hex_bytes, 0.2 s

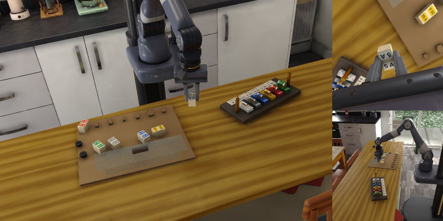R 30 685 1023, -1 100 -1, -100 -1 7, 26. Base. Camera 823, -5 58 81, 100 9 0

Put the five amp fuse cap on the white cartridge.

73860F79D80B7F6635FF2800800800
